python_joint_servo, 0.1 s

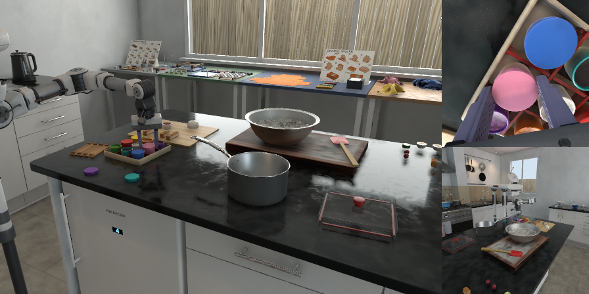R joints 0 99 90 98 85 93 39, 597 -384 51, 7 6 -100, -69 73 -1, 48. Torso joints 655. Base. Camera -433 -1302 557, 81 47 -36, 50 -87 0
arm.servo_j([0.001, 1.732, 1.564, 1.709, 1.477, 1.625, 0.676])
arm.gripper.move(0.048)
torso.move(0.655)
base.move(0.000, 0.000, 0.000)

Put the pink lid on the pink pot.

arm.servo_j([-0.003, 1.730, 1.565, 1.707, 1.479, 1.623, 0.682])
arm.gripper.move(0.038)
